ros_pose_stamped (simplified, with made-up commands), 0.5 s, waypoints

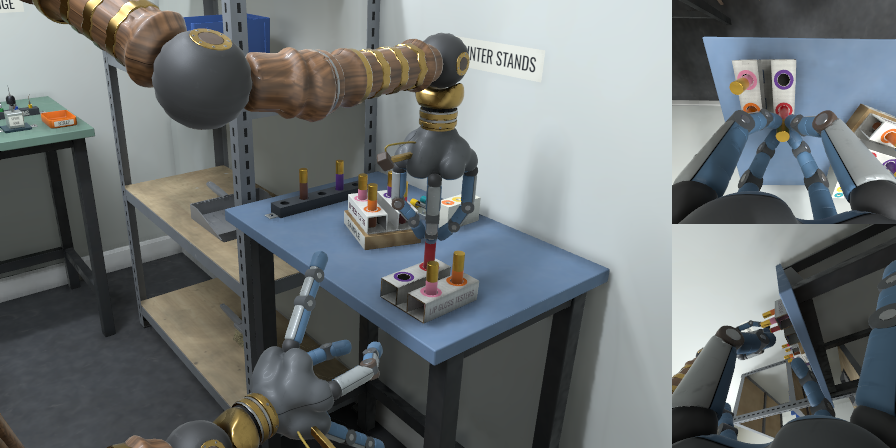R 602 58 819, 65 76 1, -70 61 -37, 40, tips 0 -30 179, 146 0 158, 0 30 179, -146 0 157. L 728 282 910, 0 0 -100, -99 12 0, 13, tips 0 15 178, 17 0 178, 0 -17 178, -15 0 179. Base. Camera 591 -729 1366, -2 91 -40, 100 3 0
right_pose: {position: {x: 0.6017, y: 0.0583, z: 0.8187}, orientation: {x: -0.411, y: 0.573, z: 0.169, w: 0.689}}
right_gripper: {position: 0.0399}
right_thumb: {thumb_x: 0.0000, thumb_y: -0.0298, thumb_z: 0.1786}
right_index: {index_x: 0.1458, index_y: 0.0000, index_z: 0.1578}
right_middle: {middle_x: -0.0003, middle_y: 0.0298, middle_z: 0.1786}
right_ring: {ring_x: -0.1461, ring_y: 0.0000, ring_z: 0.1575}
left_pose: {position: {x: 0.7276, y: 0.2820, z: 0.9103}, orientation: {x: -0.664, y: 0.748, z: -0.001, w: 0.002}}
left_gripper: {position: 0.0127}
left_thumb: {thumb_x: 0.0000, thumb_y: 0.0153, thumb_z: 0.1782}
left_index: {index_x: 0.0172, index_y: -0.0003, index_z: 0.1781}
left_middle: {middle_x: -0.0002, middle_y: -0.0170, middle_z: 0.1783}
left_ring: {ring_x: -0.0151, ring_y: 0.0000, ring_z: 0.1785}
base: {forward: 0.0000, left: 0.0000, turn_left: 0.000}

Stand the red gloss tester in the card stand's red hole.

right_gripper: {position: 0.0401}
right_thumb: {thumb_x: 0.0000, thumb_y: -0.0292, thumb_z: 0.1787}
right_index: {index_x: 0.1452, index_y: 0.0000, index_z: 0.1579}
right_middle: {middle_x: -0.0001, middle_y: 0.0295, middle_z: 0.1784}
right_ring: {ring_x: -0.1455, ring_y: 0.0000, ring_z: 0.1575}
left_pose: {position: {x: 0.7277, y: 0.2825, z: 0.8905}, orientation: {x: -0.664, y: 0.748, z: -0.001, w: 0.002}}
left_gripper: {position: 0.0000}
left_thumb: {thumb_x: 0.0000, thumb_y: 0.0015, thumb_z: 0.1699}
left_index: {index_x: -0.0035, index_y: -0.0001, index_z: 0.1657}
left_middle: {middle_x: -0.0009, middle_y: 0.0029, middle_z: 0.1671}
left_ring: {ring_x: 0.0060, ring_y: 0.0007, ring_z: 0.1655}
base: {forward: 0.0001, left: 0.0001, turn_left: 0.000}
